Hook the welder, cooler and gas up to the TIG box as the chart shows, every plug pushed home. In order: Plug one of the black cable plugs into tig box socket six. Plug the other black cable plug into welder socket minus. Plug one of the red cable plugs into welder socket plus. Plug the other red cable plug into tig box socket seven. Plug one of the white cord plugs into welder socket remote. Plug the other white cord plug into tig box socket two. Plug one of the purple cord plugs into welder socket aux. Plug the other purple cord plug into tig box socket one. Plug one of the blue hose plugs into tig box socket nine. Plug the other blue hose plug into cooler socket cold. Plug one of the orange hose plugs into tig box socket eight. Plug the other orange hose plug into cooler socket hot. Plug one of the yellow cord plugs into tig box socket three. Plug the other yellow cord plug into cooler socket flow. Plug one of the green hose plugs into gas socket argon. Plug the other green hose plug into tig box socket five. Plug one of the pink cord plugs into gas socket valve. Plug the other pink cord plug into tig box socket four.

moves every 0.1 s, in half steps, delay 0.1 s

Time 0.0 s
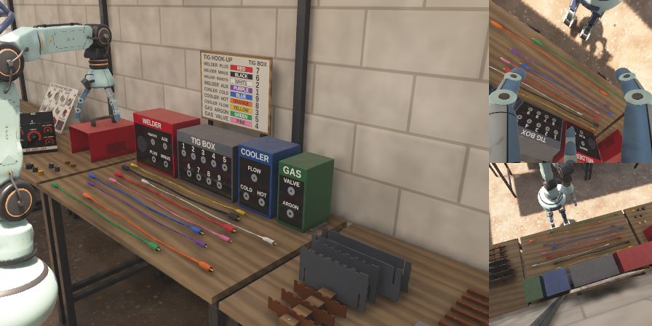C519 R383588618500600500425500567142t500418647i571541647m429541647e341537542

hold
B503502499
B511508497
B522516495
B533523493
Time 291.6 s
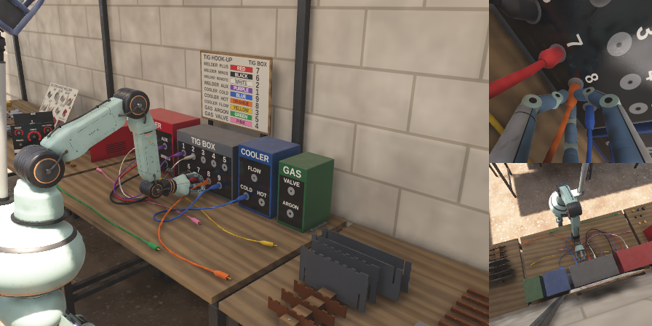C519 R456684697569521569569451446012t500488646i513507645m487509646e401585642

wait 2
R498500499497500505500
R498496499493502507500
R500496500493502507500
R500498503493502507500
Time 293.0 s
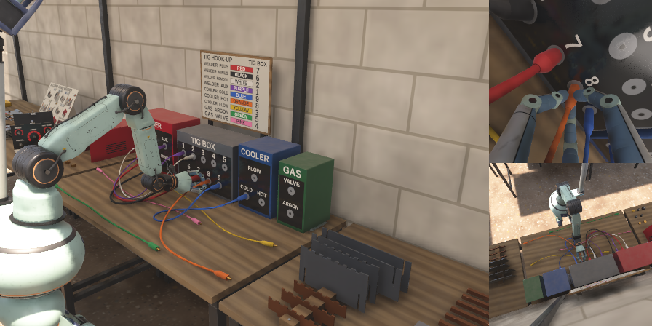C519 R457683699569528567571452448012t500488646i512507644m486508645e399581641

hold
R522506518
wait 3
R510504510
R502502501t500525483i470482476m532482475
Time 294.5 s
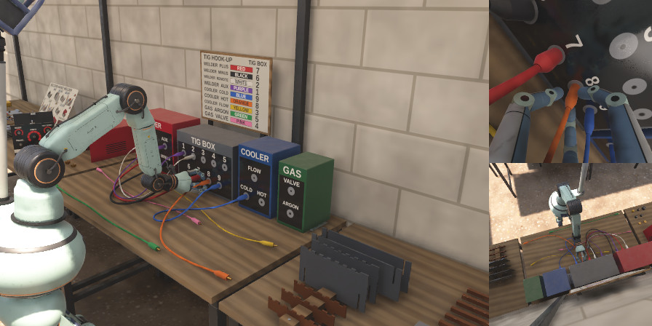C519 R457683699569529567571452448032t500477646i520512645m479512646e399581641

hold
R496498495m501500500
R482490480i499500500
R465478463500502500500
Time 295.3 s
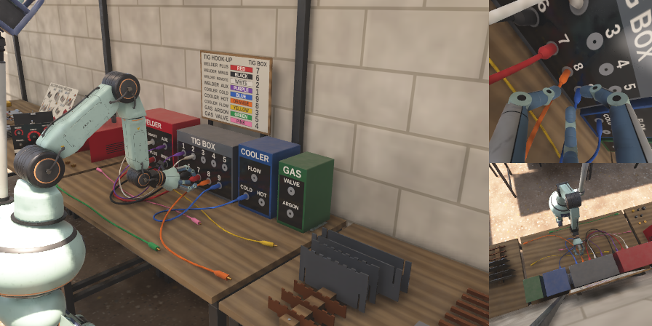C519 R447674683572531562569453445035t500475646i522513647m478513646e394570636

R509440396494530505500t500505498i493496497m507496497
R517446392494534508500t500500501i499499500m501500500
R520456392495536511500t500507498i491495496m509495496
R524462387495536511500t500498501i502501501m498501501
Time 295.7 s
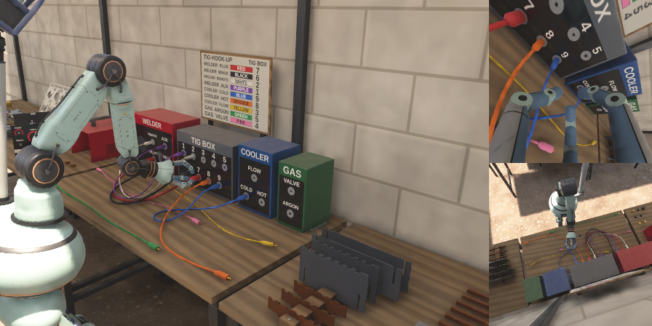C519 R449661659582537544557454432029t500476646i519511646m481511645e387554623

R526470386493538510500i503502501
R527476385494542513500t500497501
R527480385495542514500
R526484386495540514500
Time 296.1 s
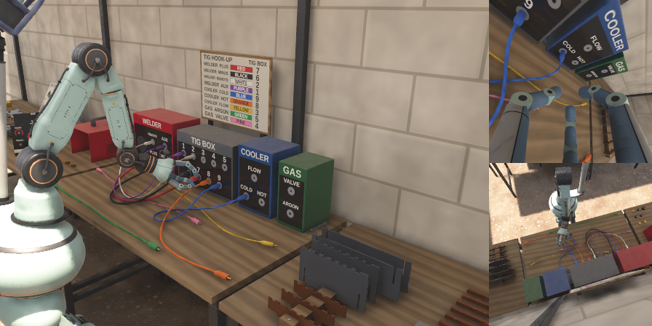C519 R455655633587546518540456420031t500476646i520512646m480512646e380543611

R524486382496538512500
R523486381500538510500
R523490381501538508500
R524494382501536508500
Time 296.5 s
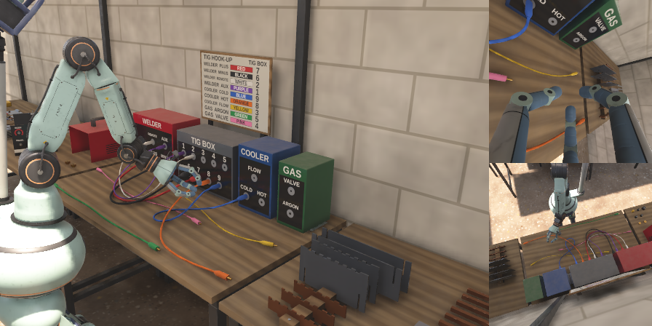C519 R460652607584554494521458412032t500476646i521512646m480512646e375538601

R525498381500538510500
R527506382502538511500
R527516385503538510500
R525528385503538510500
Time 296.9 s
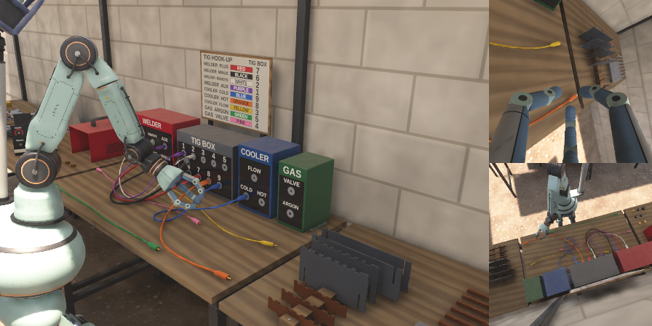C519 R465653580575560473499460408032t500476646i521512646m480512646e376538595

R523544394503534510500
R522564403503532510500
R519586425503526507500
R512600448502518504500
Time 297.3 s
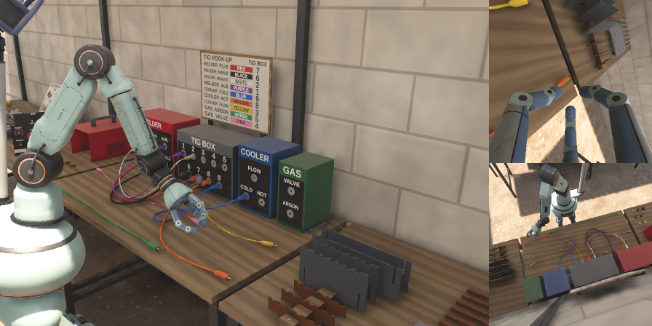C519 R469664558563566458479462410032t500476646i521512646m480512646e389543590

R508586471
R502556490500502500500
R500528497
hold
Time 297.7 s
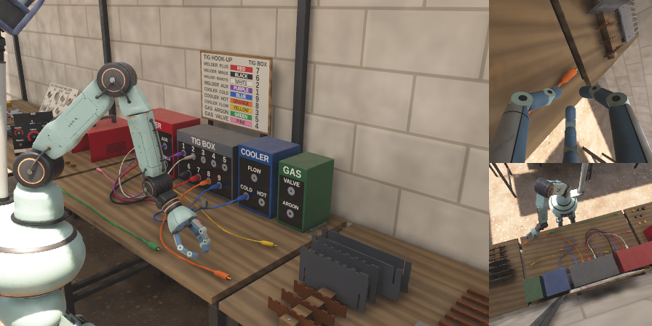C519 R470681552559567455475462411032t500476646i521512646m480512646e405556588

hold
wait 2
R516504492502502501500
R534510483
R548520473
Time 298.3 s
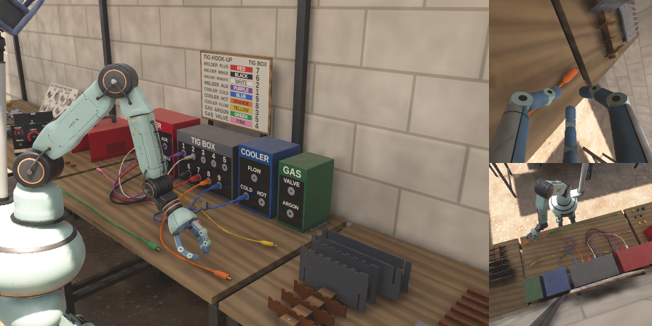C519 R472681551559567455474463411032t500476646i521512646m480512646e407557587

R554528469
R546538473
R533544481501502498500
R517538490
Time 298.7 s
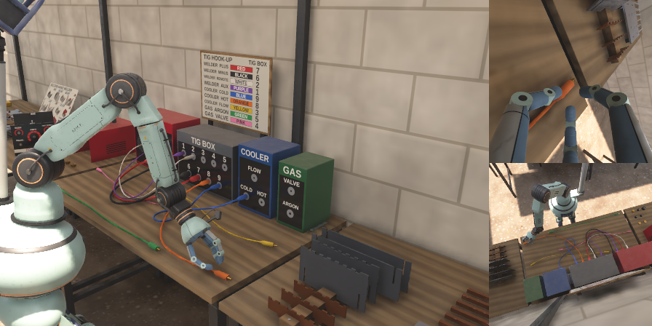C519 R482687545558568455474463411032t500476646i521512646m480512646e414564583

R504526498
R500514500
hold
Rt500498501
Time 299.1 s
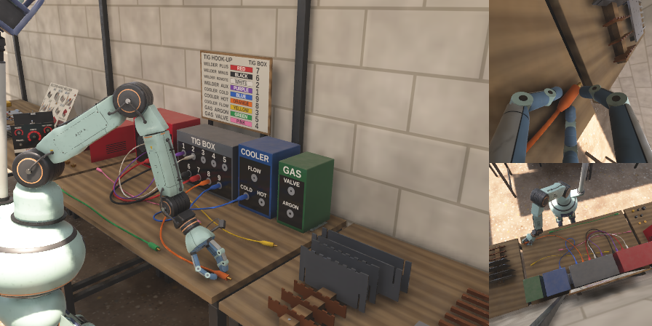C519 R484693544559567455473464411031t500477646i521512646m480512646e418570582

hold
Rt500497502
hold
Rt500496502
hold
Rt500503501i496497500m504498500
R498508499t500501500i499499500m501499500
R498512499t500506498i492495497m508495497
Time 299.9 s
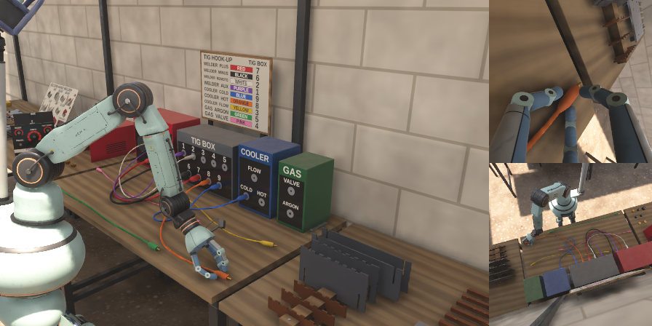C519 R484693544559567455473464411030t500478646i520512646m480512646e418570582

R498512499t500512495i484491492m515491492
Rt500515493i479488488m520488488
R498508496499500502500i485491491m517488490
hold
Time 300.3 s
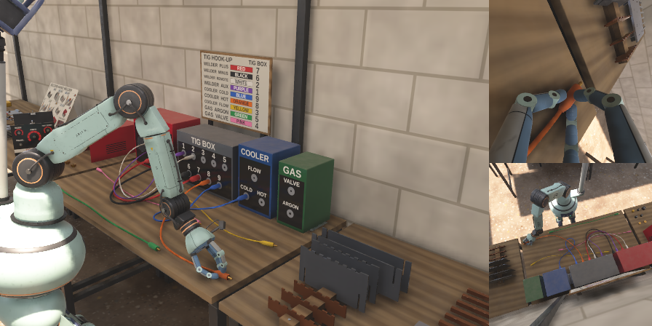C519 R485694544559567455473464411016t500485644i513507643m486511644e418571582

Rt500511495
R498506499i485493492
R498496499
R496484499m515487491
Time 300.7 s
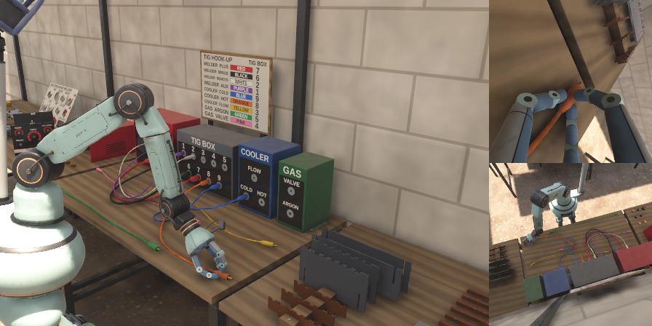C519 R484694544559567455473463411015t500485644i512507643m486510644e418571582

R492468504
R489454509t500508496i498499499m508490494
R489446509i501500501
R487448508m509489494
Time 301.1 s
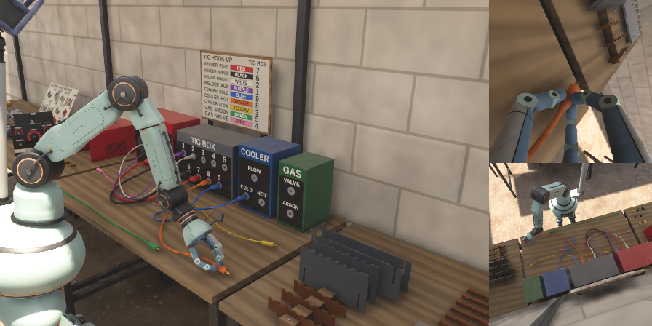C519 R483686545559567455473463411012t500484645i507505641m486510645e414565583

R492468504t500511495i498499499m511488492
Rt500509496i500499500m508489494
Rm508488494
hold
